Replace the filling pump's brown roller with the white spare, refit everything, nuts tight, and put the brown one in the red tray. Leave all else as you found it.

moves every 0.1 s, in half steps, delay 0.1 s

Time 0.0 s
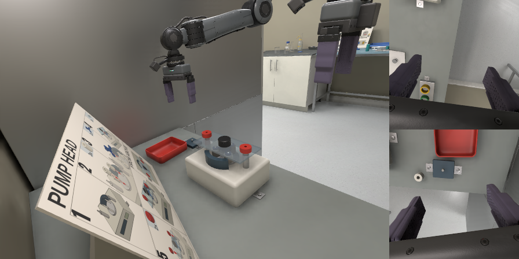C524 R481551434501600494418504557094e562483474 L568526355497600500577502564094e651489392

hold
R502496490500496500500
R509480457497482504500
R522454402494458509500
R539426348491436515500
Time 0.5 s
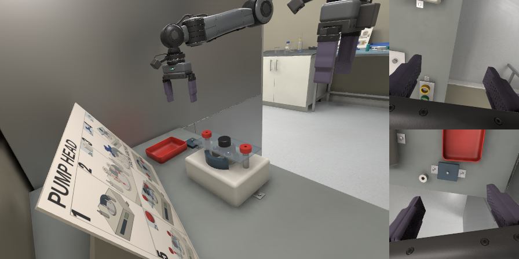C524 R482550430500600494415504552094e562483473 L568526355497600501577502564094e651489392

R557400317488422520500
R574388312488416522500
R583390333488422522500e524482439
R572408374491438519500
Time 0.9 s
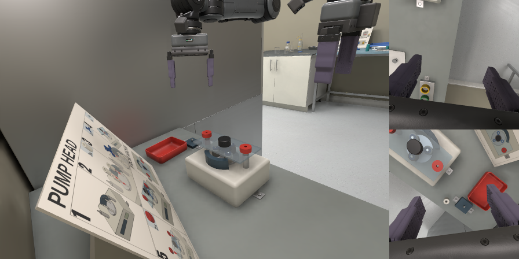C524 R496526388491598482401489492094e566480462 L568526355497600500577502564094e651489392

R549442423494462511500
R521476471497484504500
hold
R500502500500500500500
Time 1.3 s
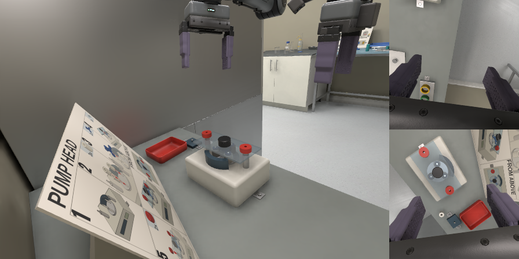C524 R505516374489597476407482469094e569478455 L568526355497600500577502564094e651489392

hold
hold
B501491500
B502477500
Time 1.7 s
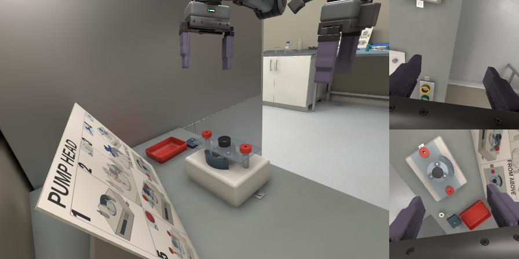C524 R505516374489597476407482469094e569478455 L568526355497600500577502564094e651489392

B502463500
B502458500
B502464500
B502479500
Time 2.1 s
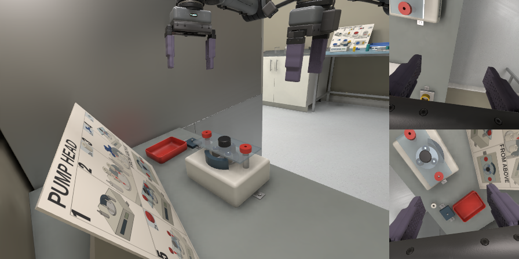C524 R494516386489597477407481469094e559478465 L557526367497600501577502564094e641489402

hold
R505500495
hold
hold
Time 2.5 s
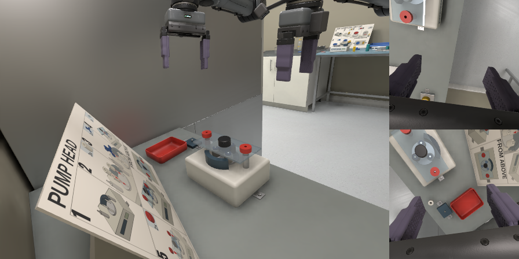C524 R492516388489597476407482469094e555478469 L555526368497600500577502564094e637489406

hold
hold
R502502498502492500460 L490498496500514500460
R504502499502482498460 L477498492500534500460
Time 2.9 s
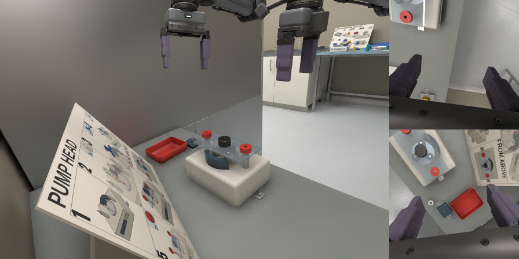C524 R492516388489597476407482468094e556478469 L555526368497600501578502563094e637489406

R507504495504470499460 L456496485500558498460
R509506493506458499500 L441494478498580498500
R509506493509450497464 L431492474498592500460
R511508494509448497500 L431494474498596500466
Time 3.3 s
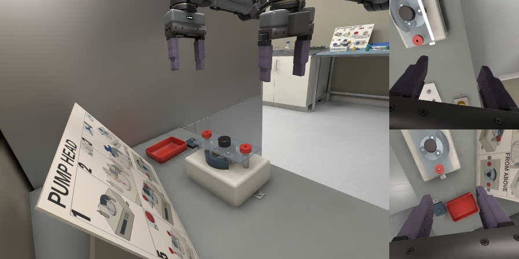C524 R494517387496598478419484444057e555476467 L545525364499600501598501517068e628485403

R511508494508448499500 L427494474498588500500
R511508494508448501500 L426492471498578500500
R509506493508448501500 L431492474498566500500
R509508495508448501500 L445494479498560500500
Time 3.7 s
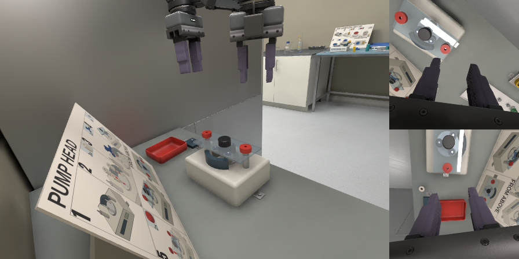C524 R496519385503599485447489416042e553473463 L529523359500600501589500455042e613474395

R509508495508448503500 L468496487498572500500
R509508495508448503500 L485498493500586502500
R512510492509454506500 L496500497500594500500e488476476
R512512490511460508500 L498498500500598500500
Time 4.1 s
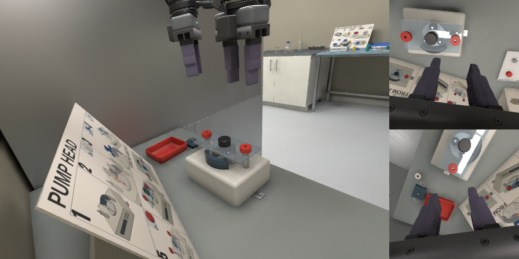C524 R498520384505600493484494401042e550469460 L522523356500600500549500413042e605465388

R510510489509472508500 L500498500500600500500
R510508491507486507500 L500500500502600500500
R507506495 L500500500502600500500
L500500498500600500500
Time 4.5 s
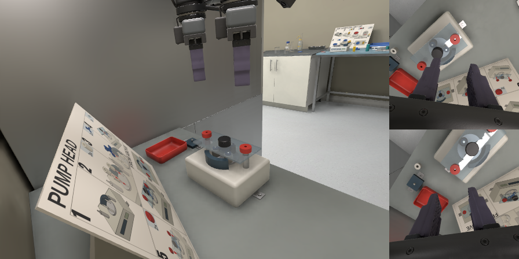C524 R500523382500600500502500400042e547467459 L522523356500600500484500401042e602459382

R500500502500500500500 L500500500500600500500
L500500500500600500500
L500500500500600500500
L502500500500600500500
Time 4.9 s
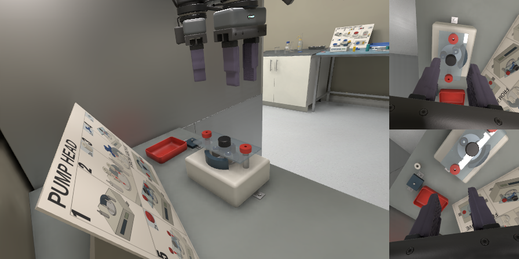C524 R500523382500600500502500400042e547467459 L522523356500600500414500448042e599452377

L500500500500600500500
L500500500500600500500
L500498500500600500500
L500500500500598500500
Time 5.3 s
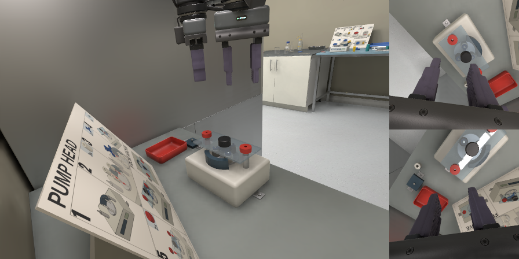C524 R500523382500600500502500400042e547467459 L522523356499600500401499513042e597445374

L500500500500596500500
L500500500500590500500
L500498500500568500500
L500498500500544500500
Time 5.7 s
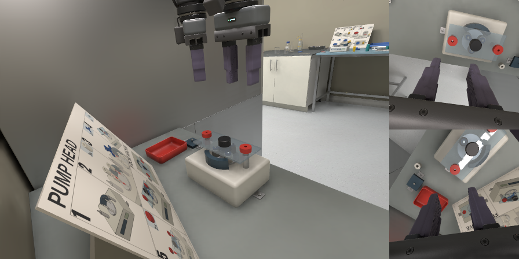C524 R500523382500600500502500400042e547467459 L522523356500600500434500575042e595441374

L500500500500522500500
hold
hold
R500502500
R500508500e496504499 L500508500e502512500
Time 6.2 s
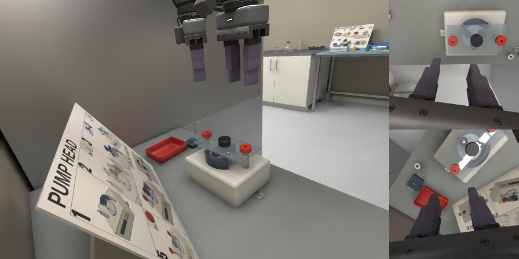C524 R500523382500600500502500400042e547467459 L522523356500600500451500587042e594440374

R500520500e496516499 L500520500e502524500
R500532500e498532500 L500534500e500534500
R500544500e500540500 L500544500e500542502
R500554500e500542500 L500552500e500544502
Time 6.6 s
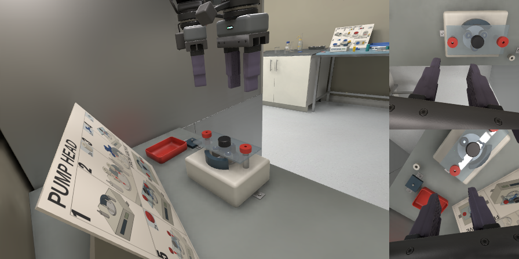C524 R500527382500600500502500400042e547470459 L522527356500600500451500587042e594444374

R500550500e500540500 L500548500e500542502
R500540500e500540500 L500540500e500540500
R500536500e500540500 L498538500e500540500
R500540500e500540500 L498538500e500540500
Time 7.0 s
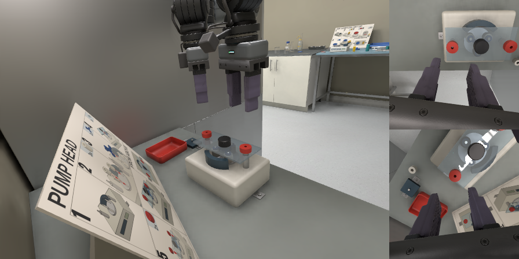C524 R500538382500600500502500400042e547479459 L522538356500600500451500587042e594454374

R500540500e500540500 L500540502e500540500
R500538500e500540500 L500538500e500540500
R500538500e500540500 L500538500e500540500
R500538500e500540500 L500538500e500540500
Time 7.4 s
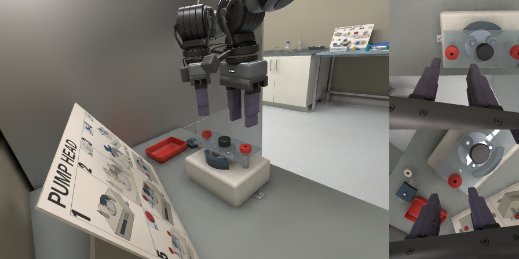C524 R500546382500600500502500400042e547488459 L522546356500600500451500587042e594462374

R500540500e500540500 L500540500e500540500
R500538500e500540500 L500538500e500540500
R500530500e502540498 L500530500e500538498
R500516500e502528498 L500516500e500526498
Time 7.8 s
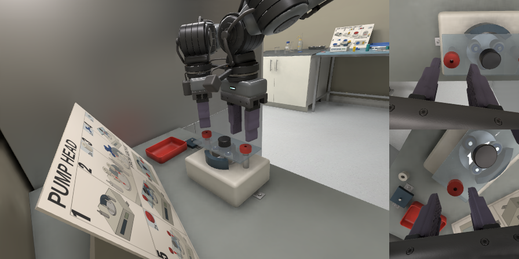C524 R500555382500600500502500400042e547497459 L522555356500600500451500587042e594471374

hold
hold
hold
hold
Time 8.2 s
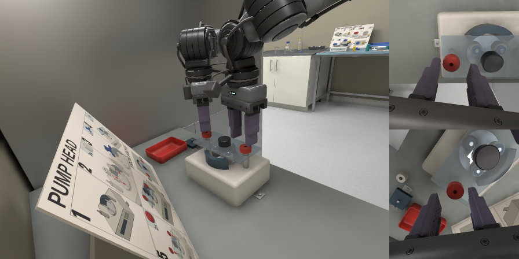C524 R500557382500600500502500400042e547501459 L522557356500600500451500587042e594474374

hold
R500510500 L502508498
R500520498 L505518497
R502528498 L507528497498500500500
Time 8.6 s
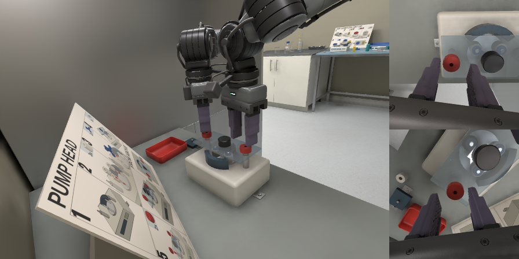C524 R500558382500600500502500400042e547501459 L522557356500600500451500587042e595475374

R500532498500500500477 L504534499498500500477
R500526500 L502528500
R500516500 L502518500
L500508498
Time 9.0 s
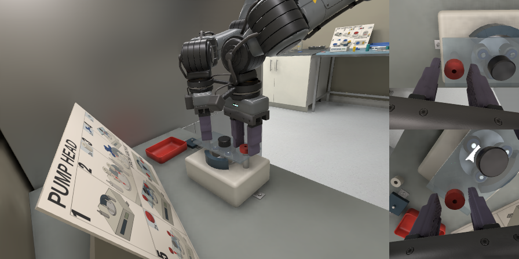C524 R501563382500600500502500400042e546500459 L524563356500600500451500587042e595477375

hold
R500500502
hold
R500500502500500500492
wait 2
R500500502500456500500 L498500500500454500500
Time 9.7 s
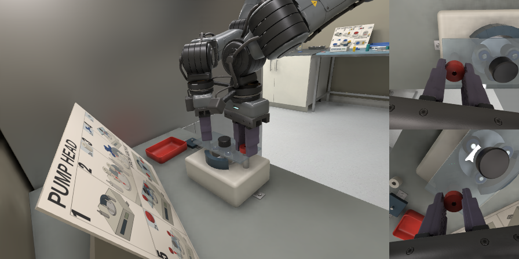C524 R501565381500600500502500400026e546500459 L524565356500600500451500587026e595477375

R500500502500410500500 L498500500500410500500
R500500502500394500500 L498500500500394500500
R500500502500394500500 L500500498500394500500
R500500502502394500500 L500500498500394500500
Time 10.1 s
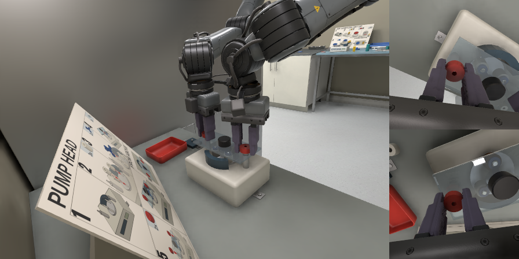C524 R501565381500600500560500420026e543497458 L523565356500600500409500542026e596479375

R499500504502392500500 L500500498500394500500e517532505
R499500504502392500500 L500500498500394500500
R497500504502394500500 L502500498500394500500
R497500504500394500500 L502500498500392500500
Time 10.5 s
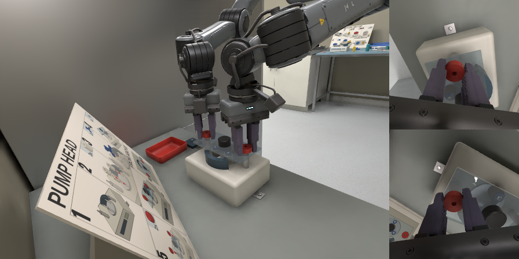C524 R501565381500600500599500488026e537491456 L523565356500600500407500464026e599485376

R497500504500392500500 L504500499500394500500
R497500504502392502500 L504500499500394500500
R497500504502394502500 L504500499500394498500
R495500503500394502500 L506500499500394498500
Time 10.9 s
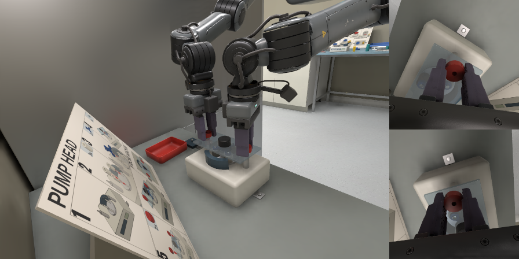C524 R501565381500600500577500563026e533483453 L523565356499600500461500408026e603493380

R495500503500394502500 L506500501500394498500
R495500503500394502500 L506500501500394498500
R495500503500394502500 L506500501500394498500
R496500501500392502500 L506500503502394498500
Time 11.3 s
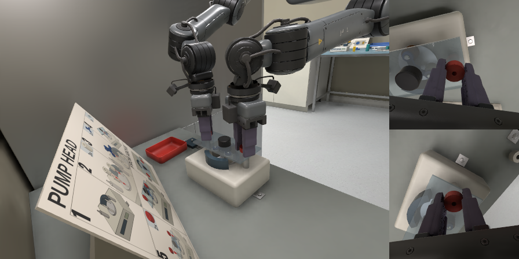C524 R501565381501600500518500598026e532478450 L523565355499600500530500405026e605499386

R496500501500392502510 L506500503502394500510
R496500501500394502509e500500500 L505500505502394500509
R496500501500402502500 L505500505502402498500
R496500501500438502500 L503500505502440498500
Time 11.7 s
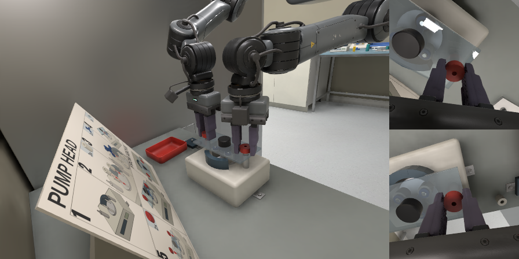C524 R501565382500600500442500581026e532475449 L523565355499600499590500456026e607502390

hold
R500500498500496500500 L500500500500496502500
hold
hold
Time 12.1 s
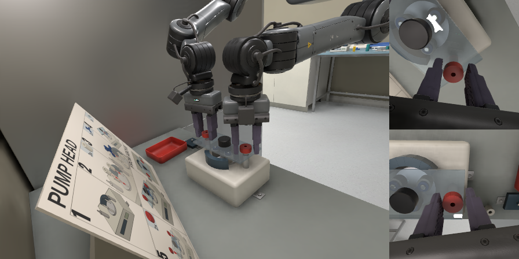C524 R501565382500600500422500562035e532474448 L524565356499600500598501482035e607503391

hold
hold
hold
L498500500500550498500
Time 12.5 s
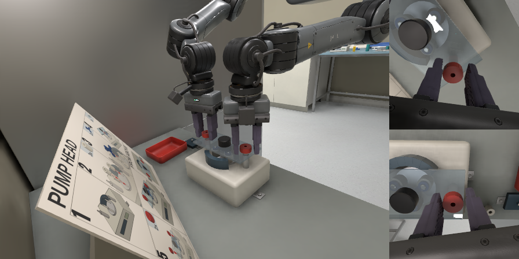C524 R501565382500600500422500562035e532474448 L524565356499600500598501482035e607503392

R500500500500508500500 L498500500500600498500
R498500498500544500500 L500498498500616500500
R500500500500584500500 L502500500500616500500
R502500500500602500500e497522516 L500500500500616500500
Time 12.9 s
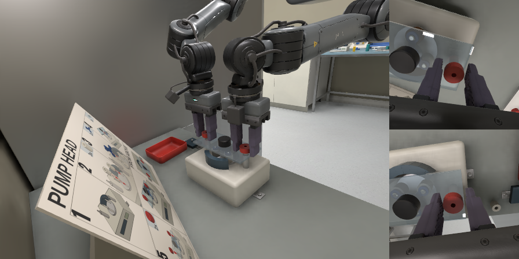C524 R501565382500600500438500579035e532475448 L523565356500600500563500422035e606501389

R500500500500606500500 L498500500502616500500
R500502500500606500500 L500500500502616500500
R500500500500604500500 L502500500500614500500
R500500500500604500500 L500500500500614500500
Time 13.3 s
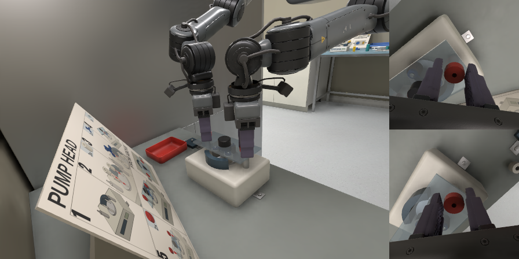C524 R501565382500600500513500599035e532479451 L523565356500600500479500402035e605497384

R500500500500606500500 L498498500500616498500
R500500498500606500500 L500498498500616498500
R500500500500606500500 L500500500500616500500
R502500500500604500500 L500500500500616500500
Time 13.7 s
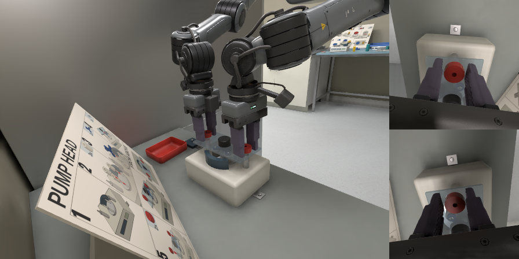C524 R500564381500600500581500559035e533485454 L523565356501600500411500454035e601488378

R502502500500604500500 L500500500500616500500
R500502500500604500500 L500500500500616500500
R500500500500604500500 L500500500500616500500
R500500500500606500500 L500498500500616500500
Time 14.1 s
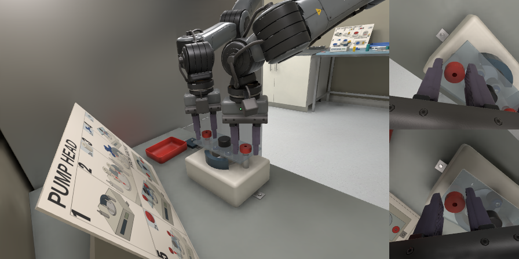C524 R501565382500600500599500483035e538492457 L523565356500600499408500540035e597481375

R500500500500606500500 L500498500500616500500
R500500500500604500500 L500500500500616498500
R500500500502604502484 L498500500500616500484e489484504
R500500500502604502500 L498500500500616500500
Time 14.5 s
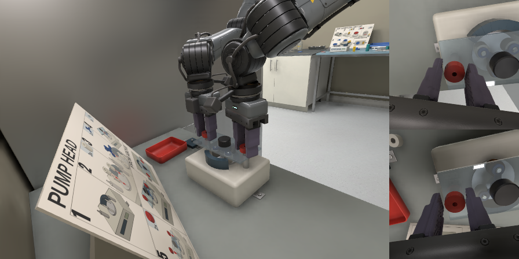C524 R501565382501600500564499423035e544498458 L523565356500600500463501593035e594475375

R502502498500596500500 L500500498500608500500
R500500500500558500500 L498498500500568500500
R500500502500512500500 L500498500500516500500
R500500502500454500500 L500498500500454500500
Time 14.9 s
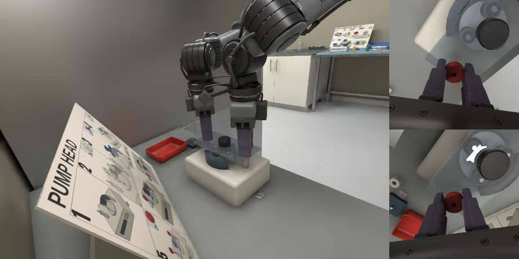C524 R501565381500600500504500400027e547501458 L523565356500600500534500594027e592473376

R500500502500406502492 L500498500500406500492
R498500502500384500500 L500498500500386500500
R498500502500380500500 L500498500500384500500e511518496
R498500502500380500500 L498498500500384500500
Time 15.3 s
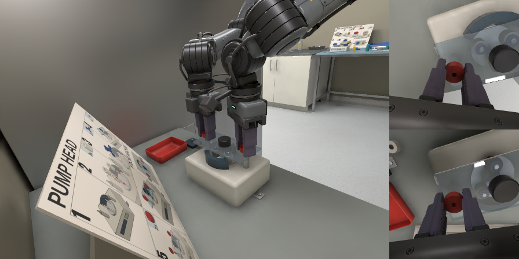C524 R501565381500600500557500418027e545499458 L523565356500600500477500597027e594475376

R500500502500380500500 L500498500500382500500
R500500500500380500500 L500498500500384500500
R500500500500380500500 L500498500500384500500
R500500500500380500500 L500498500500382500500e518530503
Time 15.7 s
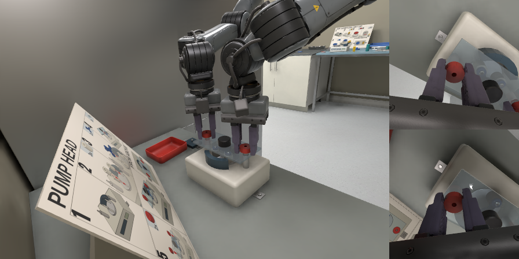C524 R501565382500600500600500503027e539493457 L523565356501600500406501534027e596479375

R500500500500380500500 L500498500500384500500
R500500502500380500500 L500498500500384500500
R500500502500382500500 L500498500500384502500
R500500502500382500500 L500498500500384502500
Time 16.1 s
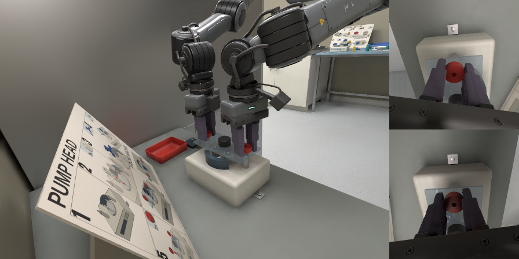C524 R501565381500600500568500573027e533484454 L523565356501600500409501458027e599485376

R500500500500382500500 L500498498500382500500
R500500500500382500500 L500498498500382500500
R500500502500382500500 L500498500500384500500
R500500502500384500500 L502498500500384500500
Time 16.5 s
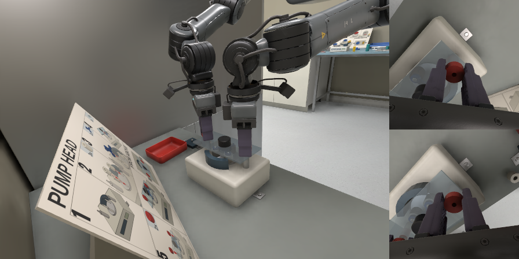C524 R501565381500600500475500597027e532477450 L523565356500600500486500401027e603493381

R500500502500384500500 L502498500500384500500
R500500502500382500500e498500502 L502498500500384500500
R500500502500382500510 L502498500500384500510
R500500502500384500508e498500502 L500498500500384500508
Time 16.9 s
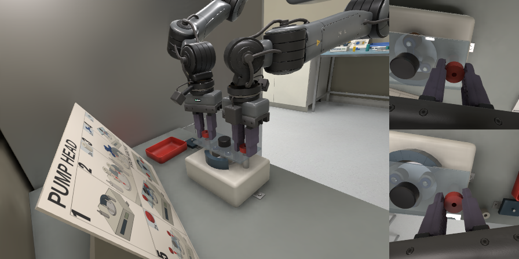C524 R501564381500600500409500542027e532475448 L523565356500600500568500427027e606500387

R500500502500392500500 L500498500500392500500
R500500502500432500500e497504504 L500498500500432502500
R500498498500476500500 L500500502
R500500500 L502502502500498500500
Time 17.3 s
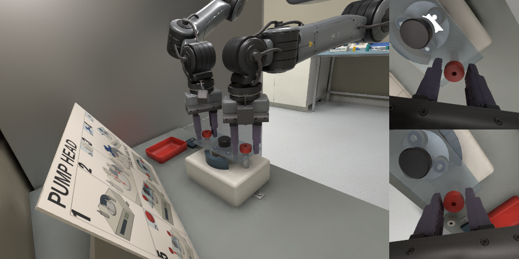C524 R501564382500600500402500482035e532474448 L523564355500600500598501480037e606502391

hold
hold
hold
R500500500500550500500 L500500500500550500500
R500500500500598500500 L498500500500598500500
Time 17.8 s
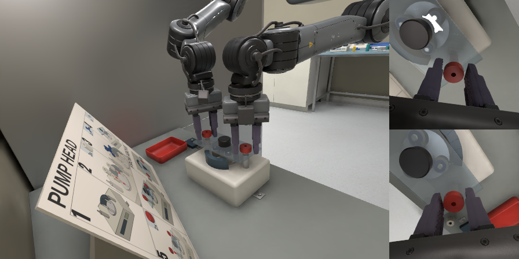C524 R501564382500600500402500480035e532474448 L523564356500600500598501481035e607502391

R500500500500616500500 L500500498500616500500
R500500500500616500500 L500500498500616500500
R500502500500616500500e501530518 L500500500500616500500
R500500498500616502500 L500500502500616500500
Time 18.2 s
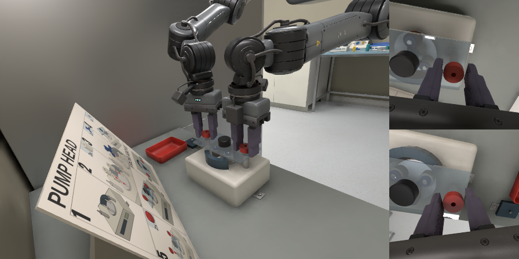C524 R501564382500600500418500557035e532478450 L523565355500600500554500416035e606500387

R502500500500616500500 L500500500500616500500
R500500500500618500500 L500500498500616500500
R500500500500618500500 L500498500500614498500
R500500500500616500500 L500498500500614498500
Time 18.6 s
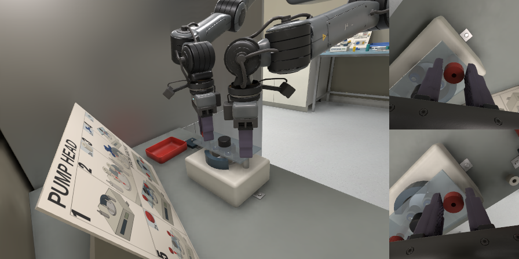C524 R501564382500600500493500600035e533485454 L523565356500600500468500405035e603494381

R500500500500616500500e526542514 L500500500500616500500
R500500500500616500500 L500500500500616500500
R502502500500616500500 L502500500500616500500
R500500500502616500500 L500498500500616500500
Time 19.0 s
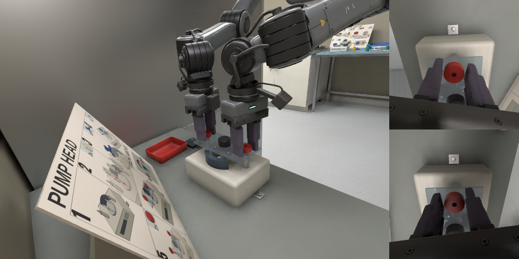C524 R501564382500600500573500568035e538493457 L523565356500600500407500464035e599485376

R500500498502616500500 L500498500500616500500
R500500500500616502500 L500500500500616500500
R500500502500614502500 L500500500500616498500
R502502500500614500500 L500500500500616498500
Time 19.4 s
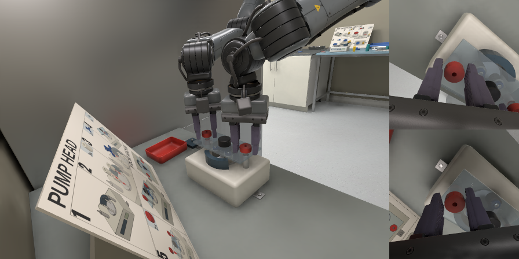C524 R501564382501600500600499497035e545499458 L523564356500600499408500540035e596479375

R498500498500616500500 L498498500500616500500
R500500500500616500484 L498500500500616500484
R500500500502616502500 L500500500500616500500
R500500500502606502500 L500500500500608500500
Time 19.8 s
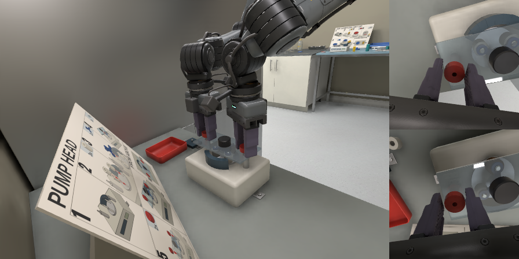C524 R501564382501600500552499414035e549502458 L523565355500600499484501599035e593474376

R500498498500566500500 L500500498500568500500
R500498502500516500500 L498498502500516500500
R500498502500454500500 L498498500500454500500
R500498502500404500500 L498498500500406500500e511514494
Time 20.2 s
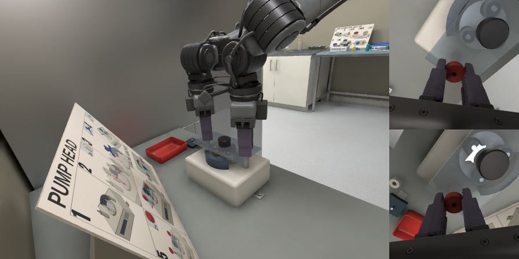C524 R501565381500600500504500400027e550501456 L523565355500600499533501594026e592473376

R500498502500384500500 L498498500500386502500
R498498502500380500500 L498498500500382502500
R498498502500378500500 L498498500500382500500
R498498502500380500500 L498498500500384500500
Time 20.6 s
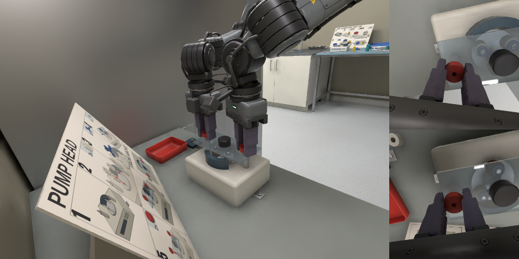C524 R501565381500600500565500424027e548501458 L523565356500600500467501595026e595476375

R498498502500380500500 L498498500500384502500
R500498502500378500500 L498498498500382502500
R500498500500378500500 L498498498500382500500
R500498500500380500500 L500498498500382500500
